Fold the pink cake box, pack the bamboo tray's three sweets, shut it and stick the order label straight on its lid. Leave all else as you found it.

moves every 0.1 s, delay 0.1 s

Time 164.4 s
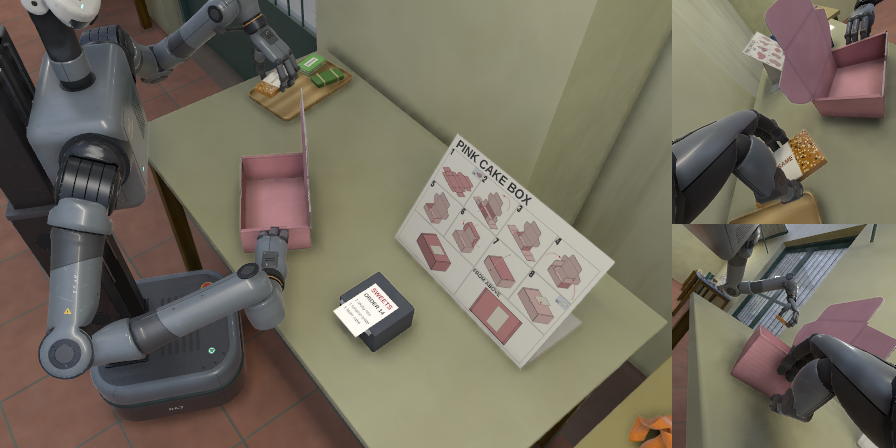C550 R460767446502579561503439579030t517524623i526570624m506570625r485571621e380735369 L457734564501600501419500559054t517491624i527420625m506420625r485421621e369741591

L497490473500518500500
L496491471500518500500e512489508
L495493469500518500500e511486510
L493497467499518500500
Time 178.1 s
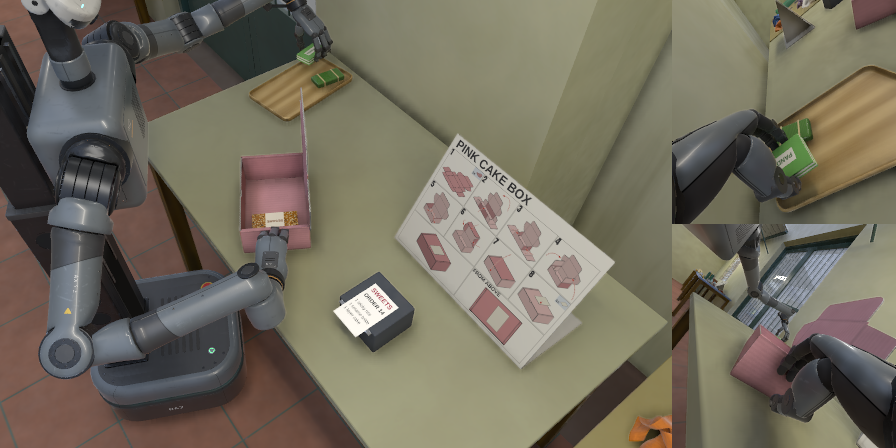C550 R460767447502579561503439579030t517524623i526570624m506570625r485571621e380735369 L477759636500600500422500562047t517484624i526421625m506421625r485421621e392721599

L483482457500512500500
L482491454499512500500
L483496453499511500500
L483498452499511501500
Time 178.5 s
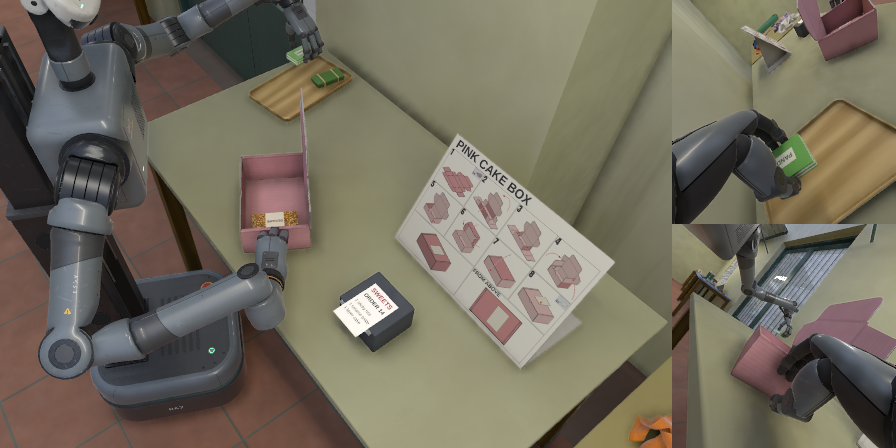C550 R460767446502579561503439579030t517524623i526570624m506570625r485571621e380735369 L471750618501600501435500576047t517484624i526421625m506421625r485421621e382725600

L483498451499511501500
L483499451499510500500
L484499451499510500500
L485498451499509500500
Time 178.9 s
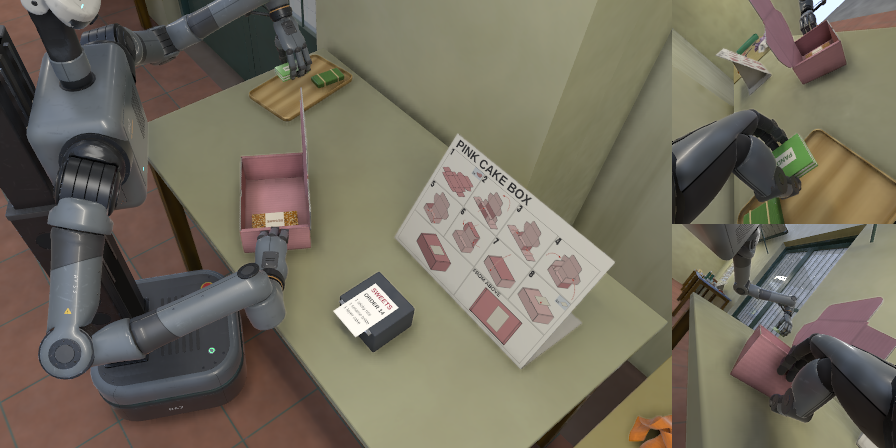C550 R460767446502579561503439579030t517524623i526570624m506570625r485571621e380735369 L465749600500600501446499584047t517484624i526421625m506421625r485421621e374731598

L486498451499509500500
L487498451499509501500
L488497451500508501500
L489496451500507500500
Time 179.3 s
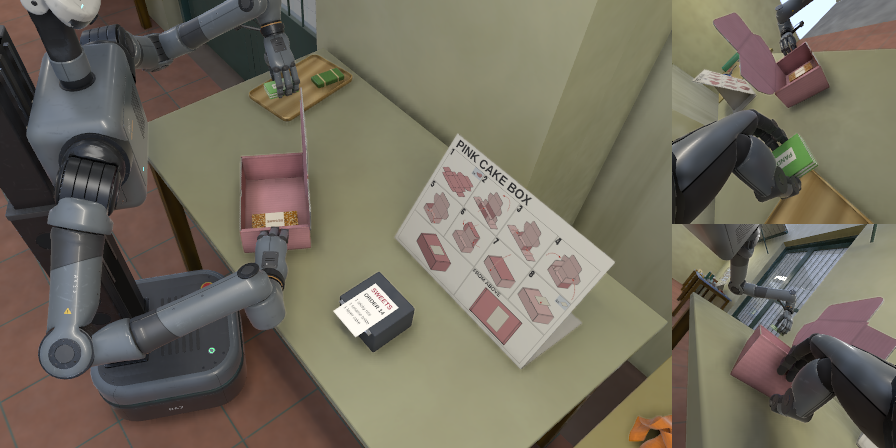C550 R460767446502579561503439579030t517524623i526570624m506570625r485571621e380735369 L458748576501600501460499592047t517484624i526421625m506421625r485421621e370735596

L490496450499507500500
L491496450499507500500
L493495451499507500500
L496494451499507500500
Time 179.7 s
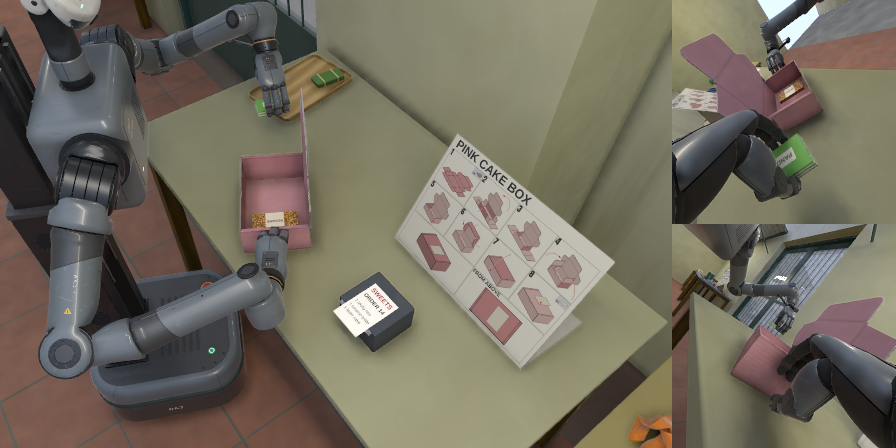C550 R460767446502579561503439579030t517524623i526570624m506570625r485571621e380735369 L453747554501600501470499595047t517484624i526421625m506421625r485421621e371737594

L498494450500506500500
L499493450500505500500
L501493450499505500500
L503492450499505500500
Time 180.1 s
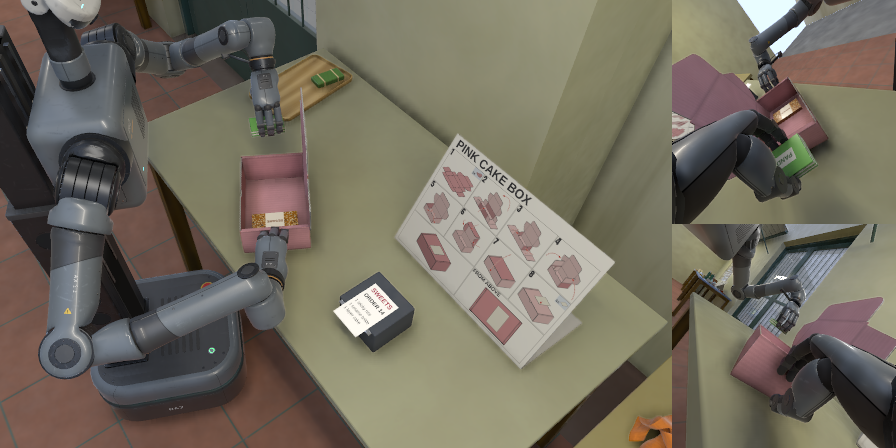C550 R460767446502579561503439579030t517524623i526570624m506570625r485571621e380735369 L452744532500600501479499598047t517484624i526421625m506421625r485421621e381738592

L505492451500504500500
L507494451500504499500
L508498452499503499500
L507510457499503500500e523507478
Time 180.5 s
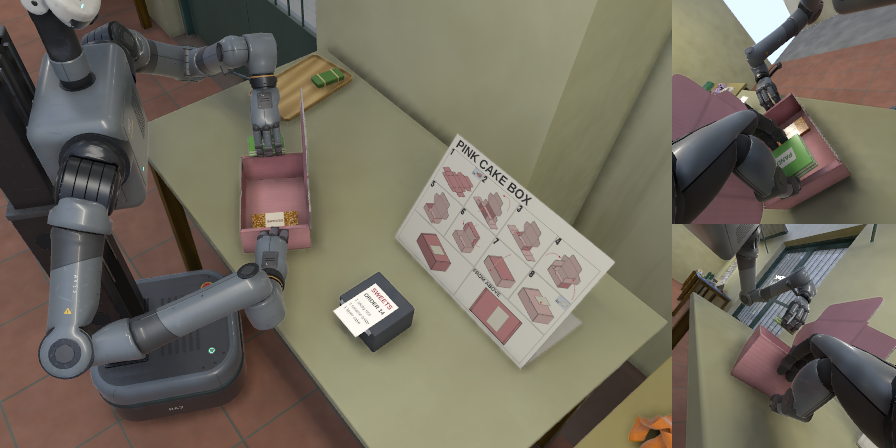C550 R460767446502579561503439579030t517524623i526570624m506570625r485571621e380735369 L454742510500600502486498599047t517484624i526421625m506421625r485421621e398737585

L506524466499503500500
L504535481
L501541495
L500544501
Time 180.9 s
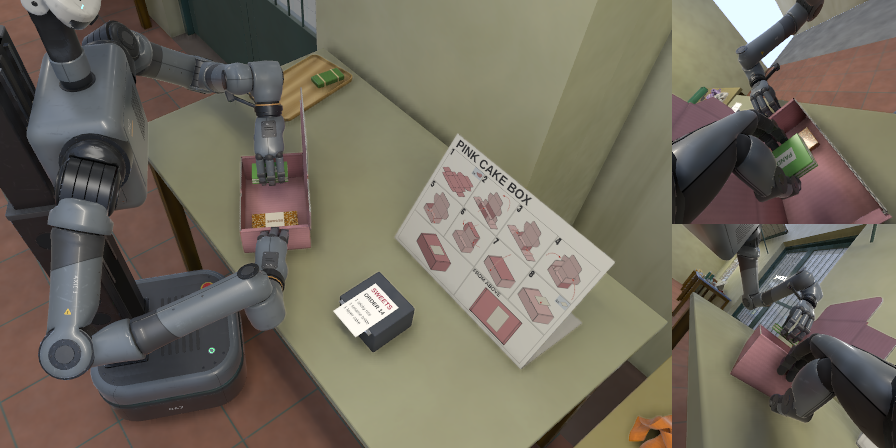C550 R460767446502579561503439579030t517524623i526570624m506570625r485571621e380735369 L457751495500600501490499599047t517484624i526421625m506421625r485421621e404741578

L500542502
L500535501
L500526500
L501513493
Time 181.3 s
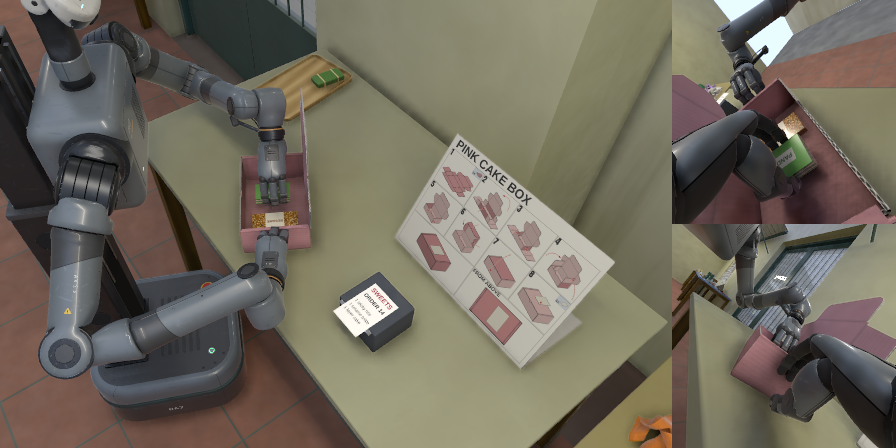C550 R460767446502579561503439579030t517524623i526570624m506570625r485571621e380735369 L457769495500600501489499599047t517484624i526421625m506421625r485421621e396745578

L501504485
L501500481
L501500482
L501502489
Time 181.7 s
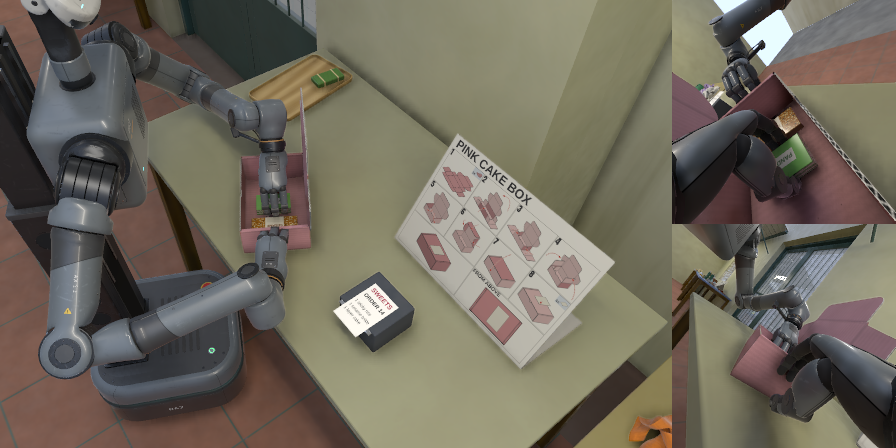C550 R460767446502579561503439579029t517524623i526570624m506570625r485571621e380735369 L458772491501600500489500599047t517484624i526421625m506421625r485421621e398746575

L501503497
hold
hold
hold
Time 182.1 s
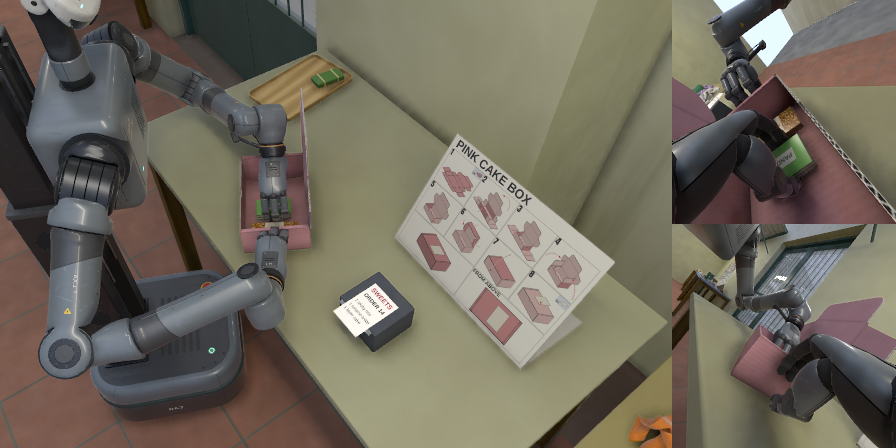C550 R460767446502579561503439579030t517524623i526570624m506570625r485571621e380735369 L458773487501600500489500599047t517484624i526421625m506421624r485421621e399747573

L500501501t501496500i500502500m500501500r500501500
L500501502t500499500i500500501m500499500r500500501
L500500502t500501500i500499500r500499500
L500499502t500502500i500499500m500498500r500498500
L500499502t500502500i500498499m500498500r500497499
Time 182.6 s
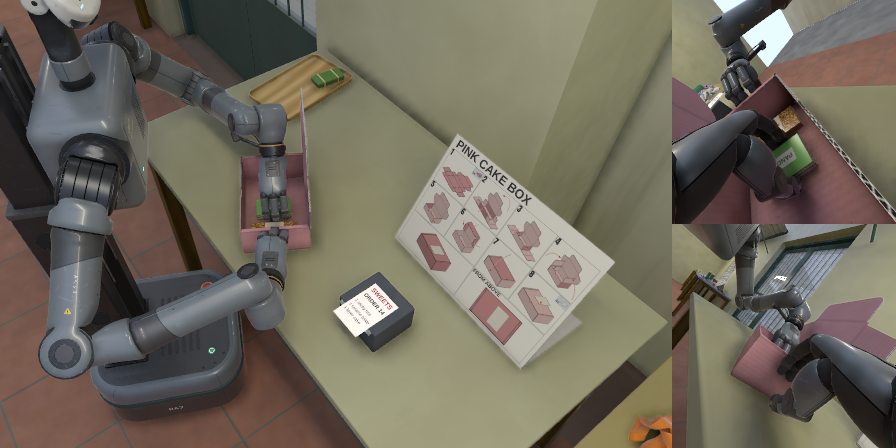C550 R460767446502579561503439579030t517524623i526570624m506570625r485571621e380735369 L458773487501600500489500599050t517486624i527420625m506420625r484420622e399747573

L500498501t500503500i500497500m500497500r500497500
Lt500503500i500496500r500497500
Lt500503500i500498500
Lm500499500
L500500501
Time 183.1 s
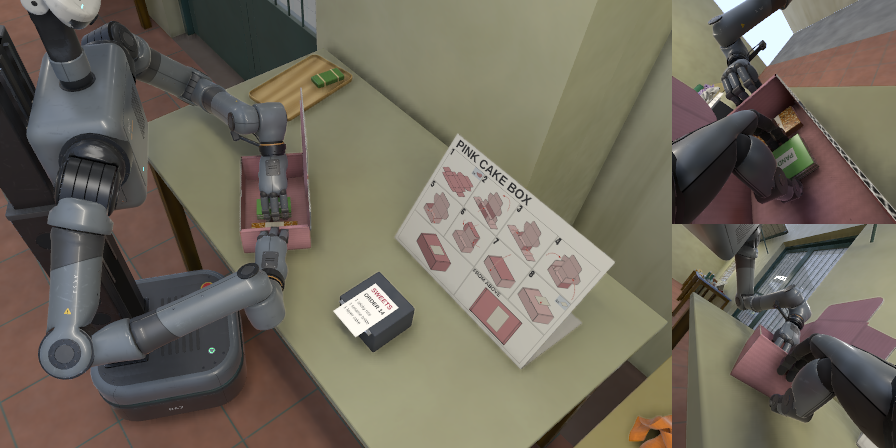C550 R460767446502579561503439579030t517524623i526570624m506570625r485571621e380735369 L458772488501600501489500599057t517490624i527416625m506416624r484416621e399747574

L500498501
L500486500
L500471500e509496498
L499458500
L499451501
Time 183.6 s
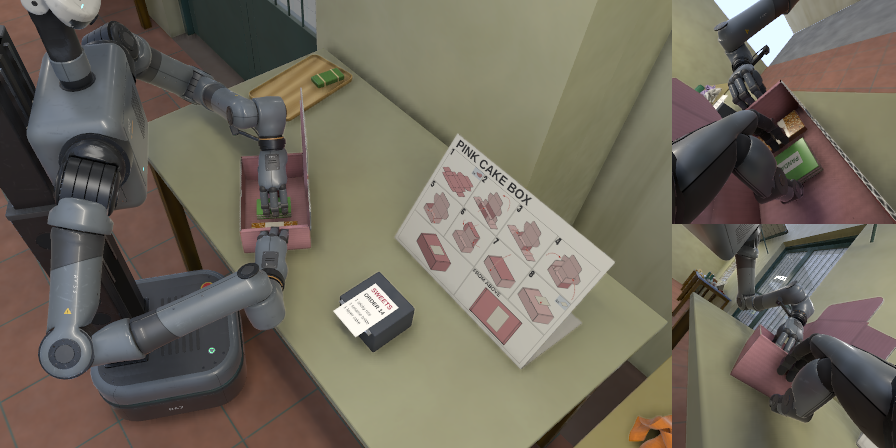C550 R460767446502579561503439579030t517524623i526570624m506570625r485571621e380735369 L458766488501600500489500599057t517490624i527416625m506416624r484416621e401746574

L500450507500503500500
L500455515500506500500
L499467530500508500500
L498480543500509501500e493492517
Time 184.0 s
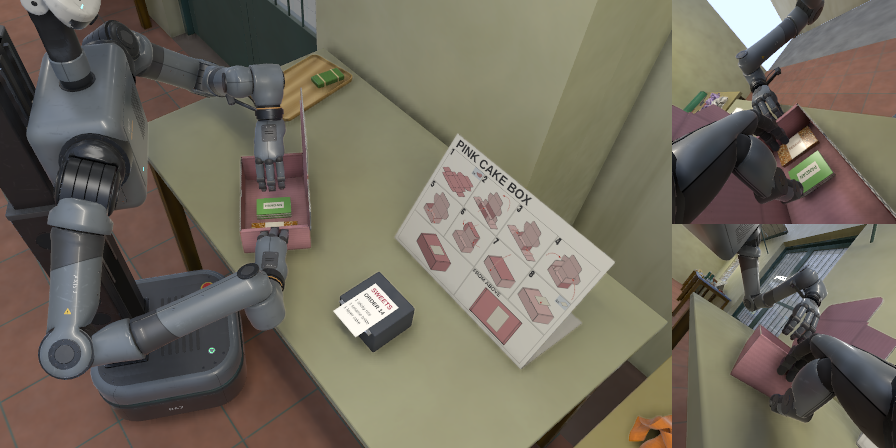C550 R460767446502579561503439579030t517524623i526570624m506570625r485571621e380735369 L458745491501600500494500600058t517490624i527416625m506416624r484416621e409739575

L498491550500509501500e484496519
L499499553500508501500
L499504554501507501500e476489527
L498506553501505500500e474484530
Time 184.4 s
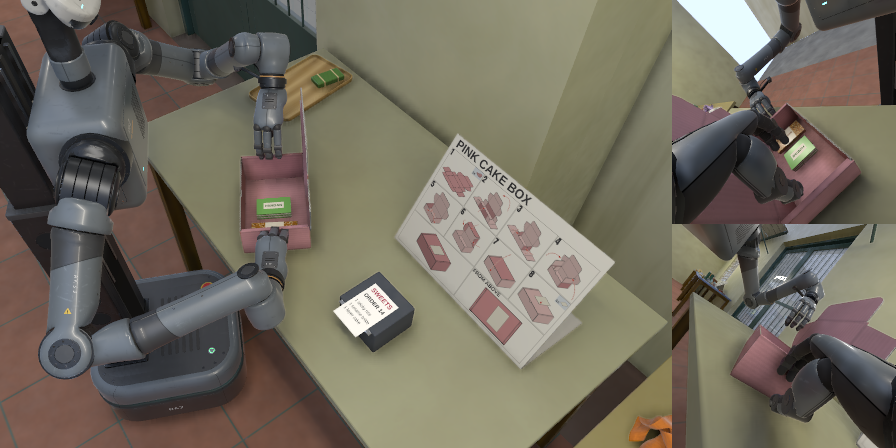C550 R460767446502579561503439579030t517524623i526570624m506570625r485571621e380735369 L457739508501600500505500600058t517490624i527416625m506416624r484416621e403737583

L498506553500504500500e474487525
L499507553500503501500e474485523
L500507553e475480522
L500507553
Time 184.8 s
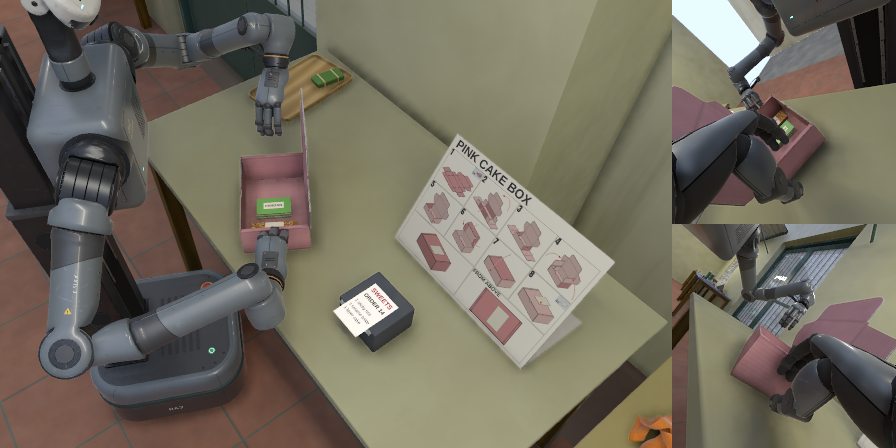C550 R460767446502579561503439579030t517524623i526570624m506570625r485571621e380735369 L456741532501600500513500599058t517490624i527416625m506416624r484416621e391730594

L500508552501499500500e478484515
L501509552501498500500e479479516
L503508552501496500500
L504509551500495500500
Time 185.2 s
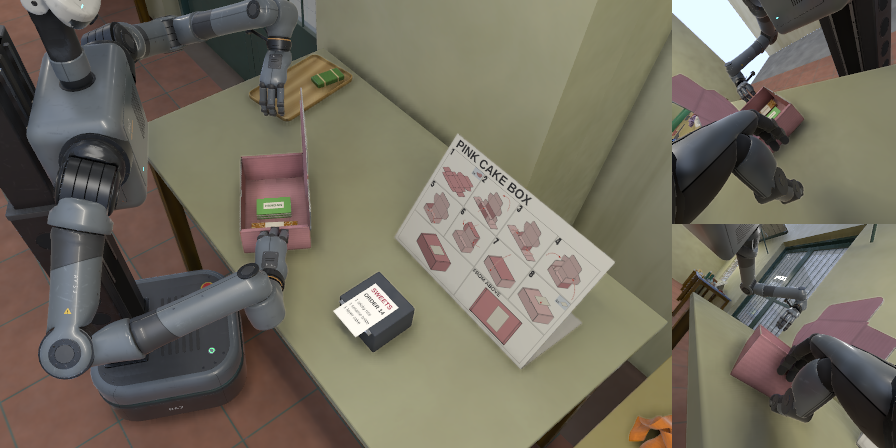C550 R460767446502579561503439579030t517524623i526570624m506570625r485571621e380735369 L456745558501600500512500599058t517490624i527416625m506416624r484416621e381722602

L507510551500494501500
L510511550501493501500
L514513548501492500500
L518513546501490500500
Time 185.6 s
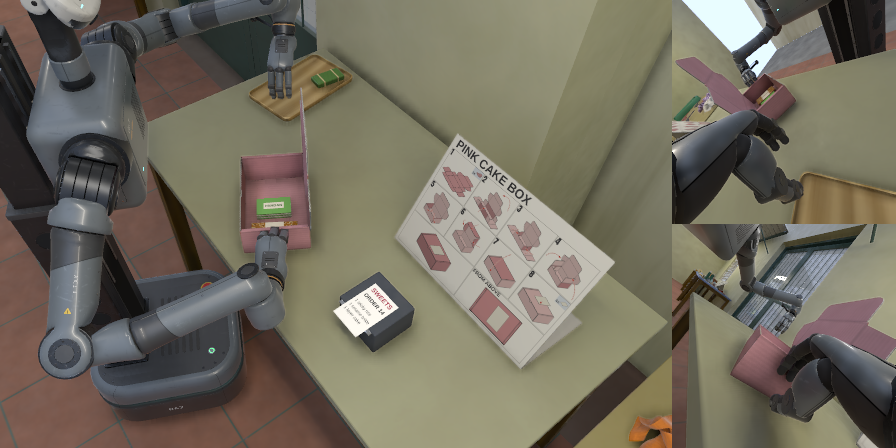C550 R460767446502579561503439579030t517524623i526570624m506570625r485571621e380735369 L459749581500600500503500600058t517490624i527416625m506416624r484416621e378720603

L523511544501489500500
L528508543501488500500
L533503540501487500500
L536498538501486499500
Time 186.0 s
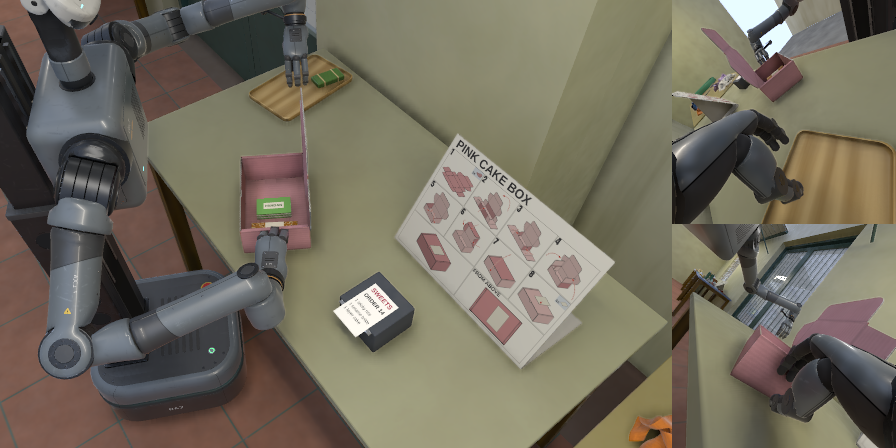C550 R460767446502579561503439579030t517524623i526570624m506570625r485571621e380735369 L468754601500600500487500599058t517490624i527416625m506416624r484416621e386719602

L537498536501484499500
L537502534501482500500
L530517526501481500500
L520529516502483499500
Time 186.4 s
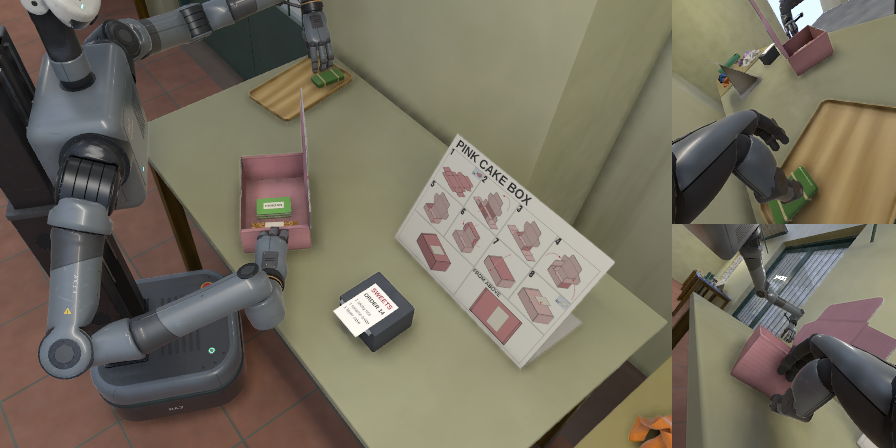C550 R460767446502579561503439579030t517524623i526570624m506570625r485571621e380735369 L484754617500600499464501593058t517490624i527416625m506416624r484416621e403712598

L510522508502489499500
hold
hold
hold
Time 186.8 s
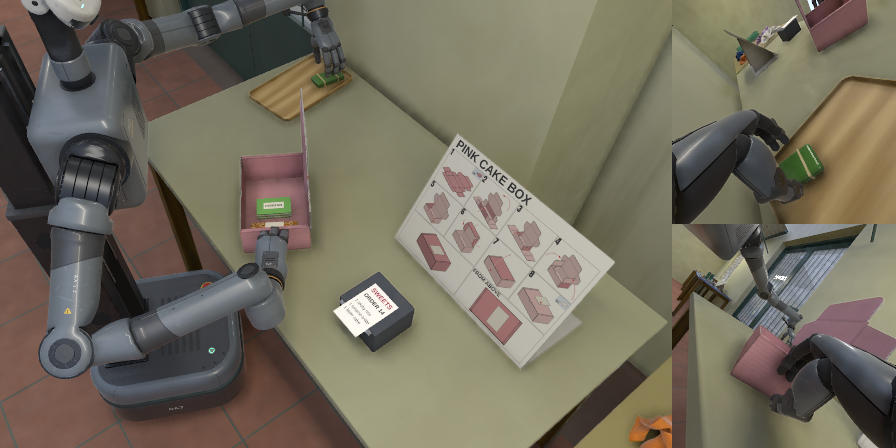C550 R460767446502579561503439579029t517524623i526570624m506570625r485571621e380735369 L489763622500600500449500586058t517490624i527416625m506416624r484416621e407713595

hold
hold
hold
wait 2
L501509500
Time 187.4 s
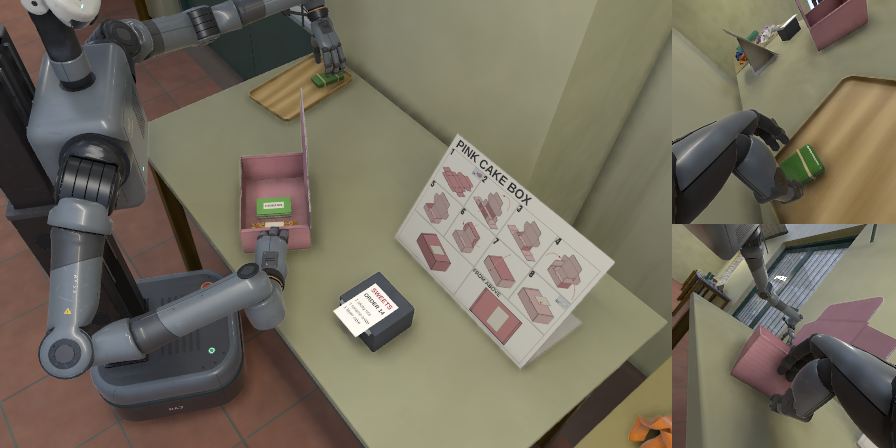C550 R460767446502579561503439579030t517524623i526570624m506570625r485571621e380735369 L489762622500600501449500586058t517490624i527416625m506416624r484416621e407713595

L501517500
L501518500
L500514500
L499512501
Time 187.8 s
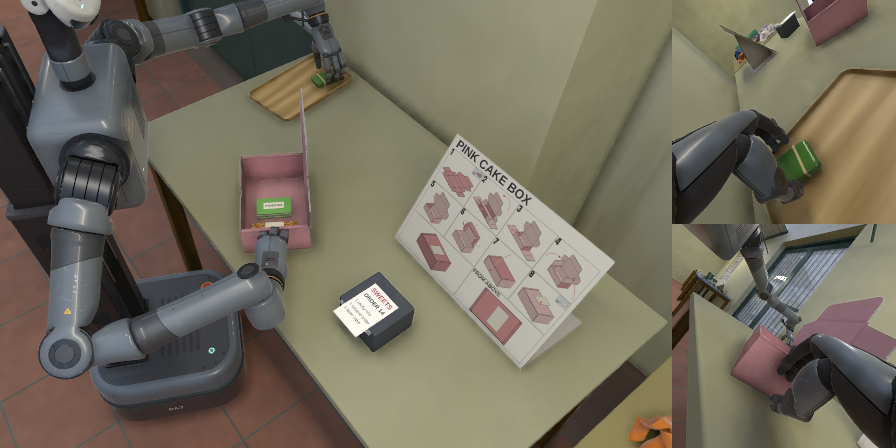C550 R460767446502579561503439579030t517524623i526570624m506570625r485571621e380735369 L489768622500600500449500586058t517490624i527416625m506416624r484416621e408714594

L499510501
L500506501
hold
hold
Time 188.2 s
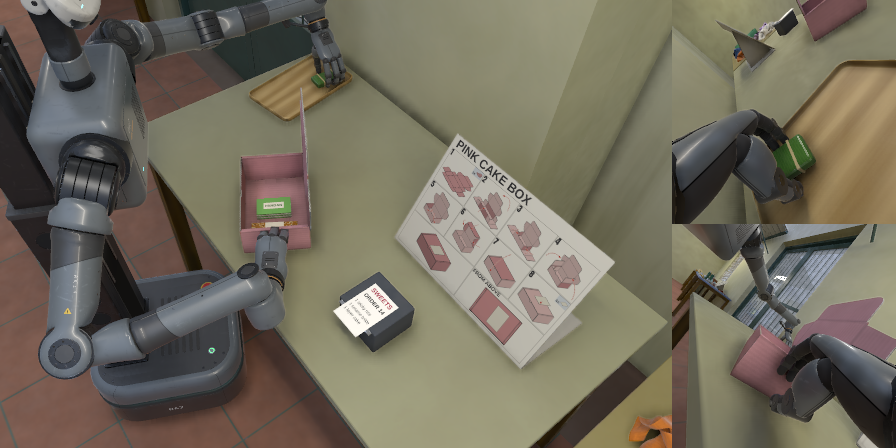C550 R460767446502579561503439579030t517524623i526570624m506570625r485571621e380735369 L489772622500600500449500586058t517490624i527416625m506416624r484416621e410715593

hold
Lt500494500i500505500m500505500r500505500
L500500500t500489500i499511500m500511500r501511500
Lt500488500i499512500m500512500r501512500
Lt500493500i499507500m500507500r501507500
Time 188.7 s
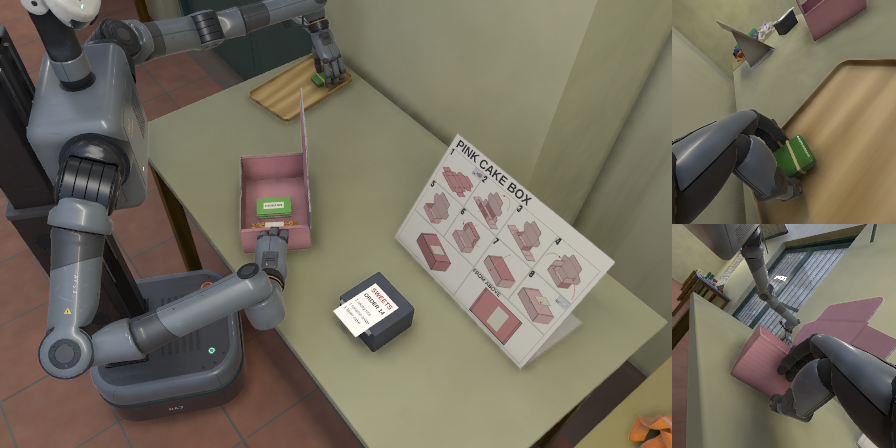C550 R460767446502579561503439579030t517524623i526570624m506570625r485571621e380735369 L489772622500600500449500586052t517487624i527419625m506419625r484419621e410715592

Lt500499500i500501500m500499500r500505499
Lt500498500i500501500m500499500r500505499
Lm500501500r500505500
hold
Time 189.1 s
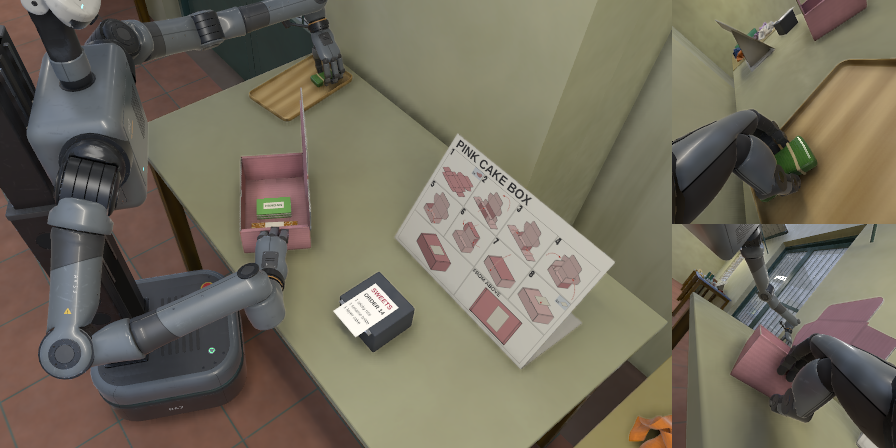C550 R460767446502579561503439579030t517524623i526570624m506570625r485571621e380735369 L489772622500600500449500586039t517481624i526426625m506426625r485428621e410715592

Lt500497499i500502499r500503500
L500501500m500502499r500503500
Lm500502500
Lt500497500m500501500
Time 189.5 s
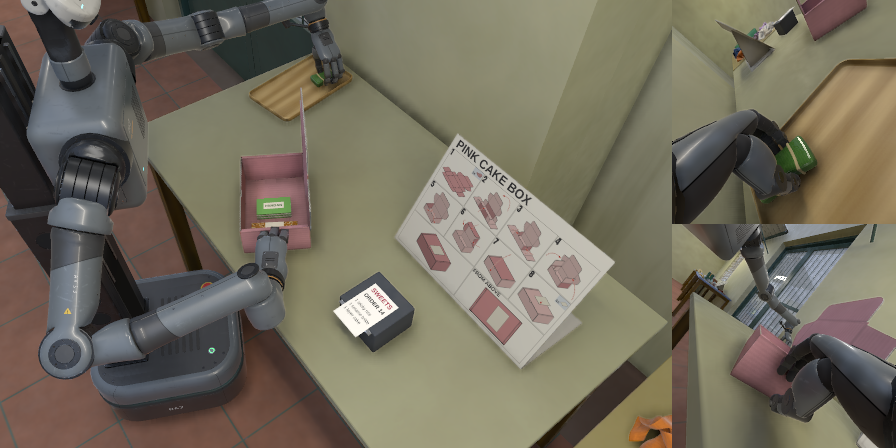C550 R460767446502579561503439579030t517524623i526570624m506570625r485571621e380735369 L489772622500600500449500586036t517480624i526428624m506427625r486432621e410715592

hold
Li500501500
hold
L500501500
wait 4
L499498500
L499493500
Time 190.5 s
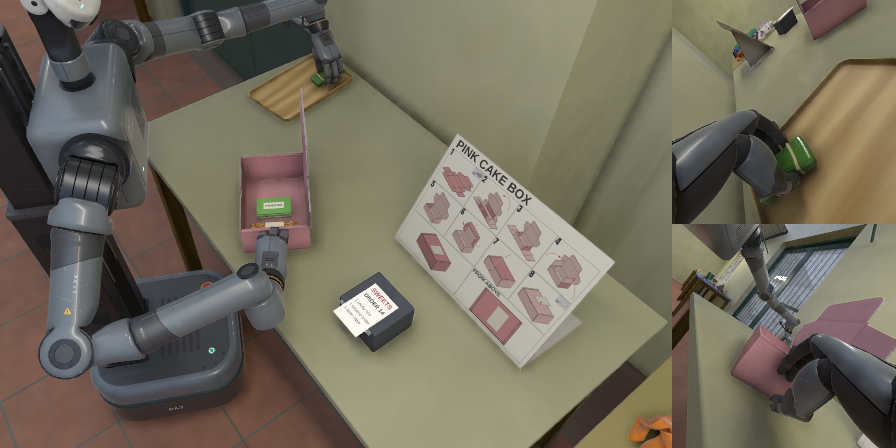C550 R460767446502579561503439579030t517524623i526570624m506570625r485571621e380735369 L489773622500600501449500586035t517480624i526428624m506428625r486432622e410715592

L500486500
L500481500
L500477500r500502499
L500478500
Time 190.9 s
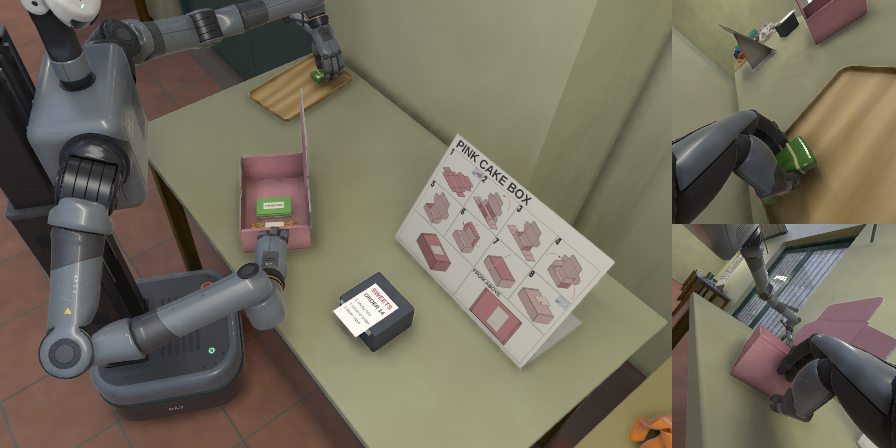C550 R460767446502579561503439579030t517524623i526570624m506570625r485571621e380735369 L489767622500600501449500586035t517480624i526428624m506428625r486432622e408714594

L500486500
hold
L500499500
hold
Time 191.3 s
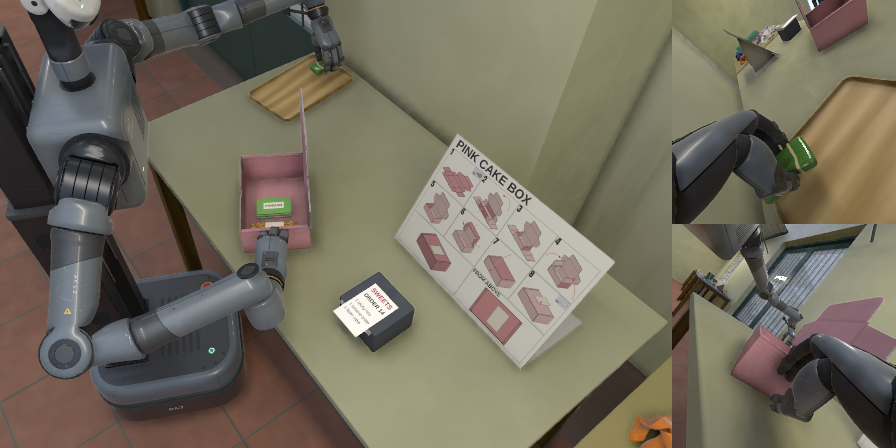C550 R460767446502579561503439579030t517524623i526570624m506570625r485571621e380735369 L489761622500600501449500586035t517480624i526428624m506428625r486433621e407713595

hold
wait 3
L496483488500503501500e488498508
L492467475501507501500e478499513
L488468465502508501500i500501500e475505511
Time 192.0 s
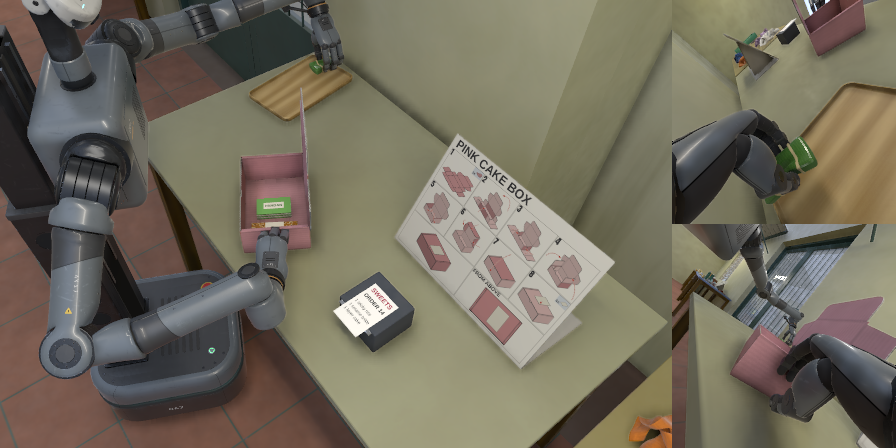C550 R460767446502579561503439579029t517524623i526570624m506570625r485571621e380735369 L489759620500600500450500587035t517480624i526428624m506428625r486433621e405713596

L486477457501507501500
L485486454501507501500m500501500
L484490453501507501500
L482491452501507500500
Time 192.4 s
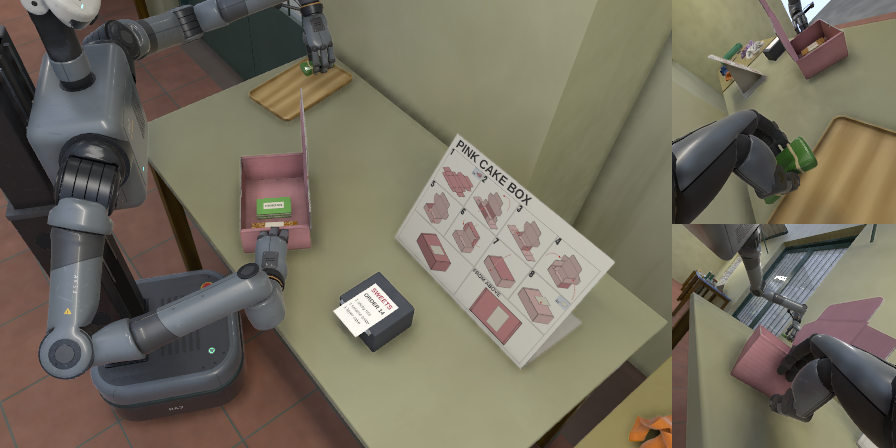C550 R460767446502579561503439579030t517524623i526570624m506570625r485571621e380735369 L482748600499600504462495592035t517480624i526428624m506429625r486433621e394716601

L480492452501506500500i500501500
L478493454501506501500
L476495455501506501500
L474496457500505501500
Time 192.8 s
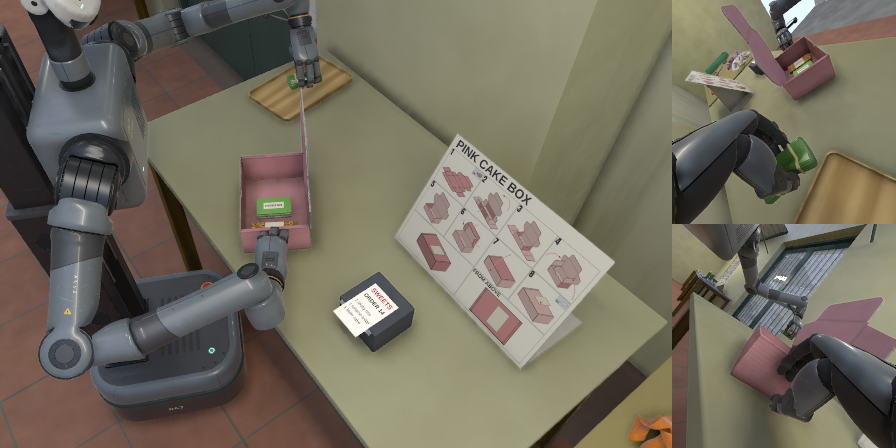C550 R460767446502579561503439579030t517524623i526570624m506570625r485571621e380735369 L474745582499600507470493595034t517480624i526429625m506429625r486433621e386719602

L472496458500505501500i500501500
L470497459501505501500
L470498459501504500500
L475497457501504500500t500497500
